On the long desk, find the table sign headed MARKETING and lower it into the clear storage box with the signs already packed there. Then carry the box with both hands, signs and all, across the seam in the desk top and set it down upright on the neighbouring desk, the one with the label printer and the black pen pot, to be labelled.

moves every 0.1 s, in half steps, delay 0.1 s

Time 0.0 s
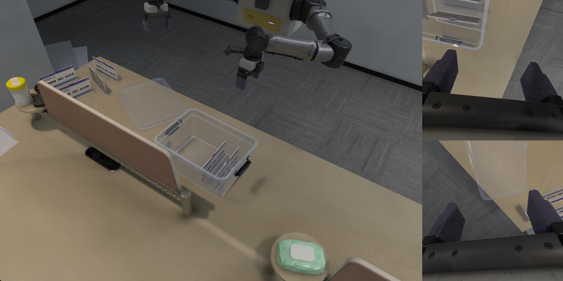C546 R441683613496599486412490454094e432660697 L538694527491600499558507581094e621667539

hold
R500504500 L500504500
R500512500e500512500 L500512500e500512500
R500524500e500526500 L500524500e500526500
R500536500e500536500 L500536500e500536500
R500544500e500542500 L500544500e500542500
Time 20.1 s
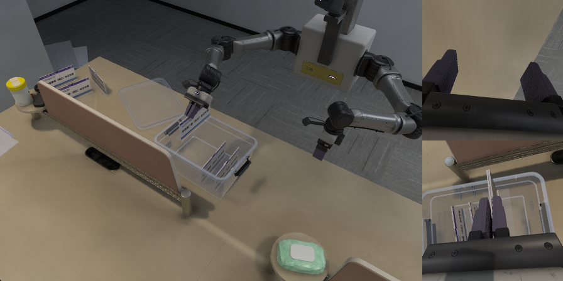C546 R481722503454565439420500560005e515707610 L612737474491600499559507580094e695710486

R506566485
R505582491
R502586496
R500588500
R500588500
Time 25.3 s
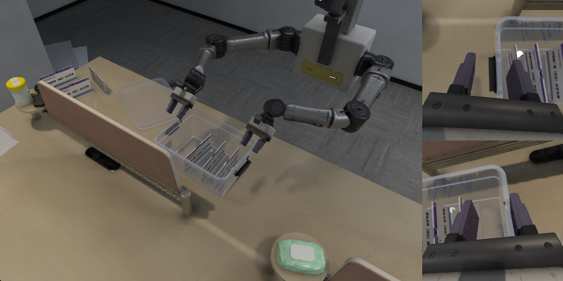C546 R461735525450557434420500561048e508715634 L537733472448560439427505568048e640718505

R488492515 L478502500499486510500
R493496507 L488502499499492506500
hold
R500500500
hold
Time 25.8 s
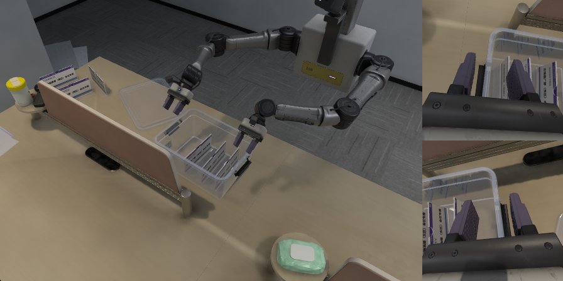C546 R459734528450556434420500560048e508715635 L532734472450556434420500561048e636719508

hold
R500512500 L498510500502500498500
R498526498504500498500 L498524500504500496500
R498544498509500495500 L498544500509500495500
R498556496509500493500 L498558500511498493500
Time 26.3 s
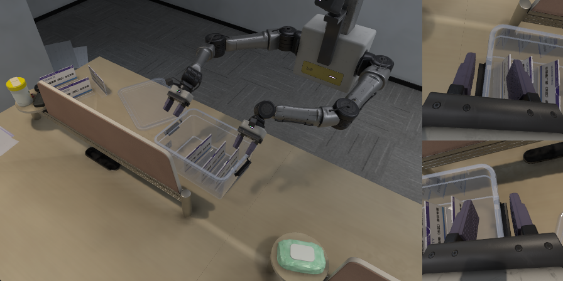C546 R458739527451559436420500560048e508717634 L532739472451559436420500560048e635721509

R498560496507500493500e503514488 L498560502509498493500
R496552498507500495500e503510488 L500552502507500495500
R498540500e503512494 L500542500
R500530500e500512496 L500530500
R500520500e500504500 L500520500
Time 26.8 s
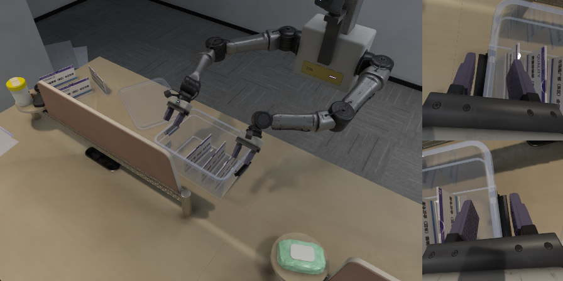C546 R458752527453564439420500560048e509720632 L532752472454564439420500560048e634726511

R500512500e500502500 L500514500
R500506500e500502500
Re500500500
hold
hold
R500500500500500500460 L500500500500500500460
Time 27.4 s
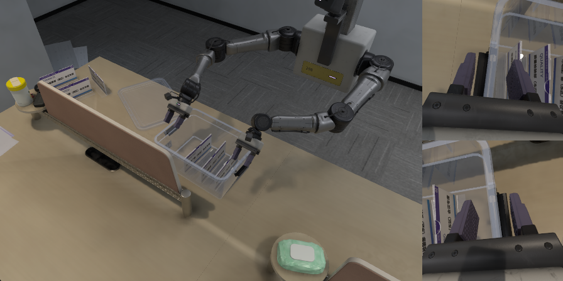C546 R458754527453564439420500560048e509721632 L532753472454564439420500560048e634727511

R500498500500500500460 L500500500500500500460
R500498500500500500460 L500500500500500500460
hold
R500500500500500500461
L500500500500500500460
hold
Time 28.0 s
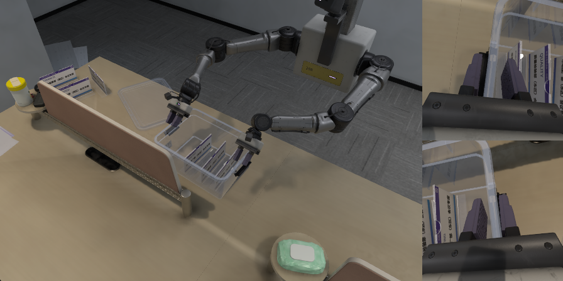C546 R458753527453564439420500560014e509720632 L532753472454564439420500560022e634727511

hold
hold
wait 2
R502494500 L500494502
R502486500 L500486502
R504470502 L501470506
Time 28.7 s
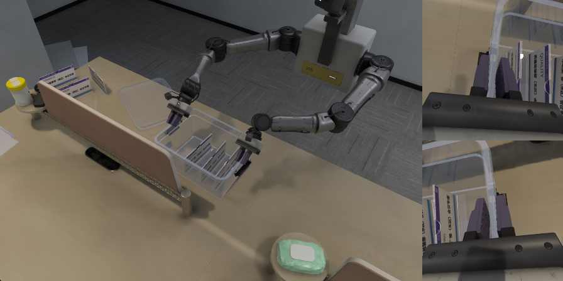C546 R458753527454564439420500560014e509720632 L532753472454564439420500560014e634727510

R503458506 L503458508500500500500
R505454509 L505452511
R507456509 L507456511
R507466509 L505464511
R505476507 L503474508
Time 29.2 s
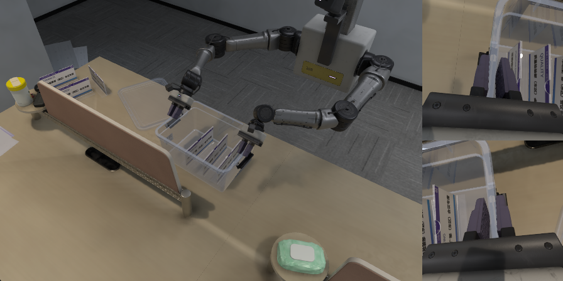C546 R460743530454564439420500560014e508716635 L534743475454565439420500560014e636722508

R502484502
hold
L498496500
hold
R502498498 L500496500
R509498493 L507496495
R519498488 L517498490
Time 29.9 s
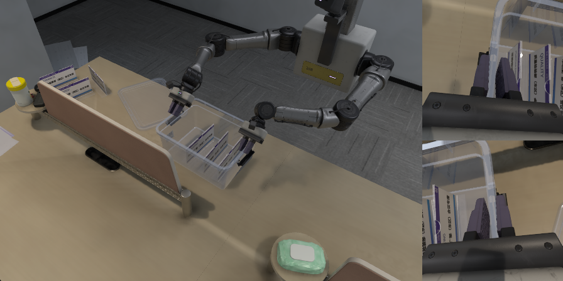C546 R461741530453564439420500560014e508716636 L534741475454564439420500560014e637721507

R534498480 L534498482
R549498471 L547496475
R564498463 L564496465
R577498456 L575498458
R586498453 L583498455
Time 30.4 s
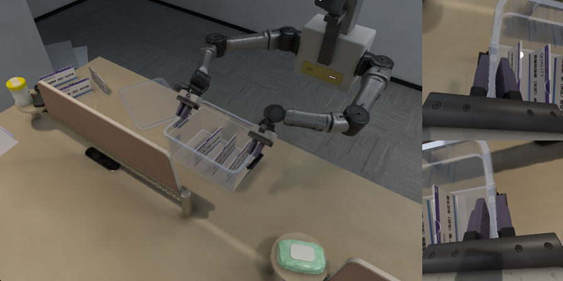C546 R473741524453564439420500560014e508716632 L547741468454564439420500560014e651723498

R590498452e508498463 L588498453
R590498452e509492455 L588498453
R590498450 L588498451e588500469
R588498449 L588498453e587498475
R590494450 L588494451e583498481
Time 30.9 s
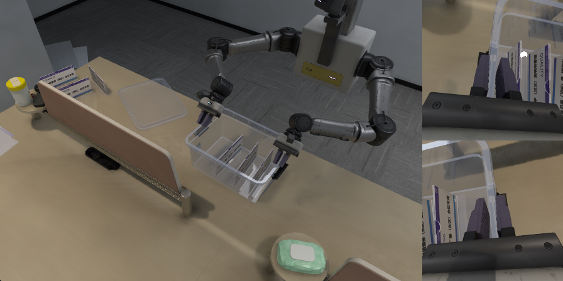C546 R497741511453564439420500561014e512714619 L571741456454564439420500560014e675725489

R588500449 L586500451e584500485
R588498449 L586498451
R586498447 L586496449
R587498443 L585496445
R585498441 L583496443
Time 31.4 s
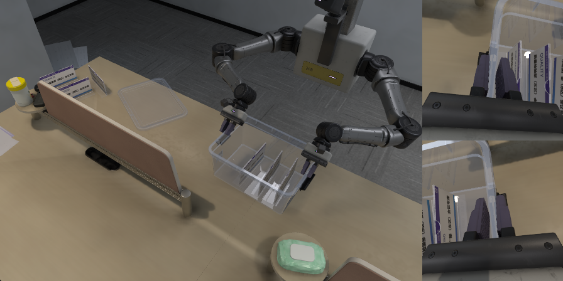C546 R521741498453564439420500560014e519715602 L595741443454565439420500560014e697725487

R585498443 L583496445
R585498443 L583498445
R583498443 L583498445
R585498441 L583496443e557490508
R585498441 L583496443e555488510
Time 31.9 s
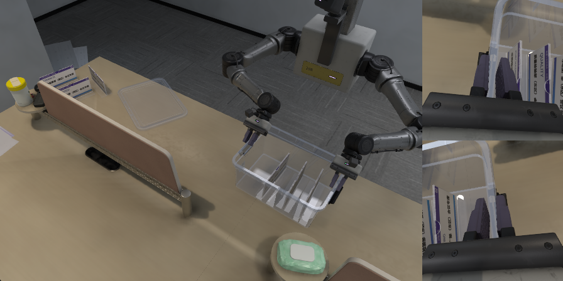C546 R544741483453564439420500560014e533715584 L618741428454565439420500560014e714724488

R585498441 L583496443e547490509
R583498441 L583498443e543496511
R583498443 L581498445e537496510
R578500446 L576500446e533492510
R568508453 L568508453e527498509
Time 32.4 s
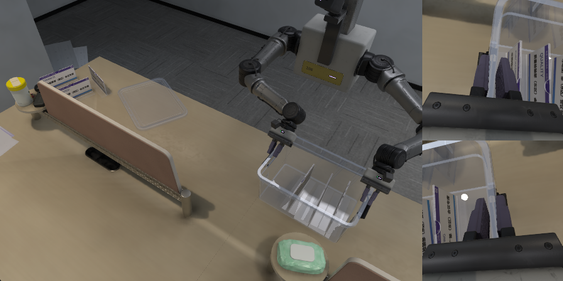C546 R566741468453564439420500560014e553715568 L640741413454564439420500560014e726722491

R557516460 L555516462
R540526470 L539526472
R526532481 L524532483
R513534489 L511534491
R507532495 L504532496
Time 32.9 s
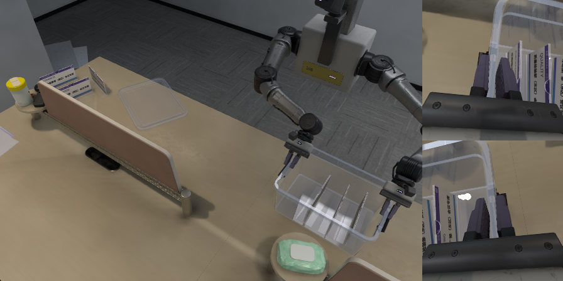C546 R578748460453564439420500560014e565719562 L652748405454564439420500560014e729725493

R502526498 L500526500
R500518498 L498518500
R498510498 L498510500
R498504498500500500500 L496504500
hold
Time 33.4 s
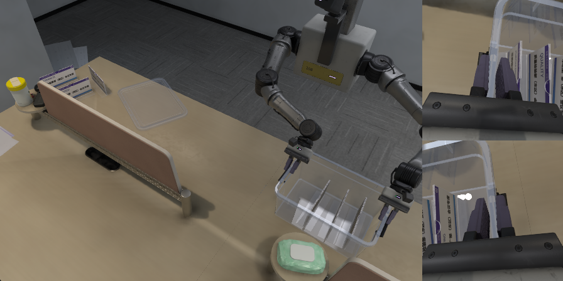C546 R579753460454564438420500560014e565721562 L653753405454564439420500560014e729726493

R500502500 L498502500
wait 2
R500504500500500500540 L498504500500500500540
R500504500500500500540 L498504500500500500540
R500504500500500500540 L498504500502500500540
R500504500500500500540 L498504500502500500540
R498502500500500500540 L498504500500500500540
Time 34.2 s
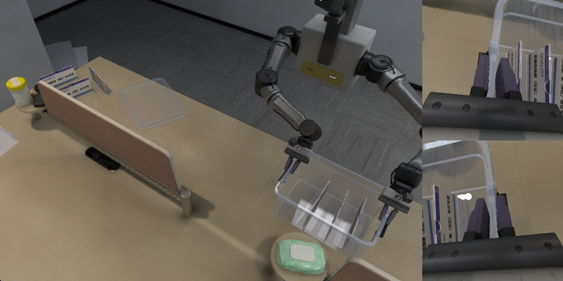C546 R579754460454564438420500560022e565722562 L652754405454564439420500560019e729727493

R496500500500500500533 L500502500500500500537
hold
hold
hold
hold
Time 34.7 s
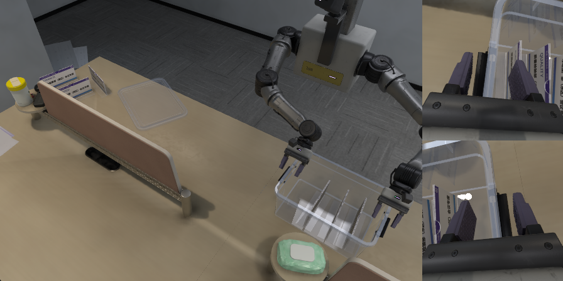C546 R579754460454563438420500560060e565722562 L652754405454564439420500560060e729727493

R500494502 L500492502
R502482504 L502480502
R505462509 L507462507
R512442515 L512444515498500502500
R519426524498500504500 L519428526496500504500
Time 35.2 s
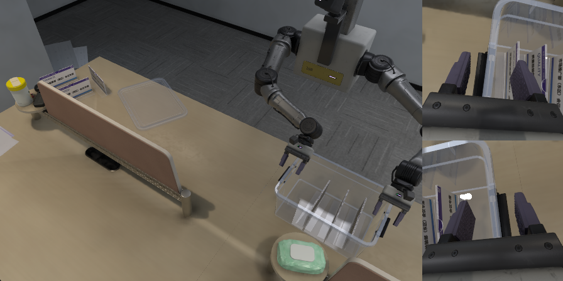C546 R579748461454563438420500560060e563717563 L653748406454564439420500560060e732724494

R528416535493500505500 L528416535494500503500
R532418542493500505500 L532416540493500505500
R532428542493500505500 L532428542493500505500
R527444533494502503500 L524444535493500505500
R518462522496502504500 L518462522496500504500
